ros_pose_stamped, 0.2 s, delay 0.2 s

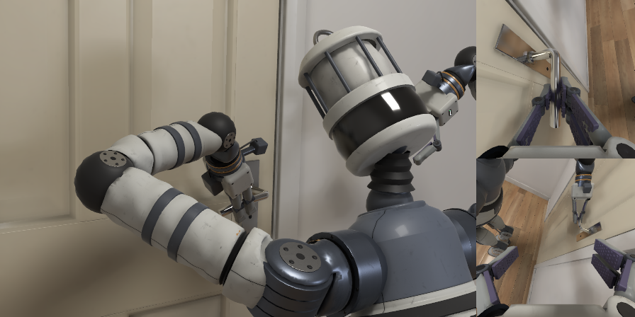R 289 -245 1131, 24 71 -66, 89 10 44, 120. L 449 -14 1002, 42 -58 -70, -89 -8 -46, 15. Camera -716 901 1335, 78 -61 -16, -61 -79 3
right_pose: {position: {x: 0.2894, y: -0.2454, z: 1.1308}, orientation: {x: -0.542, y: -0.732, z: -0.393, w: 0.128}}
right_gripper: {position: 0.1200}
left_pose: {position: {x: 0.4487, y: -0.0138, z: 1.0022}, orientation: {x: 0.629, y: -0.676, z: 0.382, w: 0.048}}
left_gripper: {position: 0.0146}

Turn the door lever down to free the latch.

right_pose: {position: {x: 0.2900, y: -0.2461, z: 1.1305}, orientation: {x: -0.542, y: -0.732, z: -0.393, w: 0.129}}
left_pose: {position: {x: 0.4506, y: -0.0233, z: 0.9865}, orientation: {x: 0.622, y: -0.612, z: 0.469, w: 0.139}}
left_gripper: {position: 0.0000}
